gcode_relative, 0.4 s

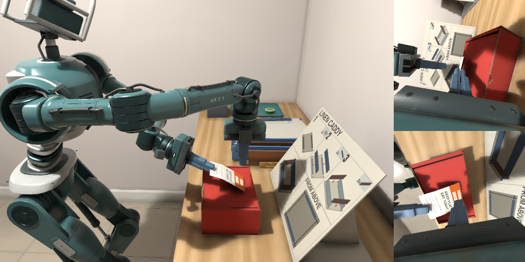R 599 -228 170, 0 -1 -100, 100 -9 0, 0. L 504 -220 146, 88 -37 -31, -31 6 -95, 0. Base. Camera 444 -963 587, 3 92 -40, 100 -4 -2

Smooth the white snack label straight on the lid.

T1 G91 G1 X-3.0 Y0.6 Z-55.5 A-0.1 B0.0 C0.8 S0.4
T2 G91 G1 X0.2 Y0.9 Z-31.3 A0.0 B0.0 C0.5 S0.0
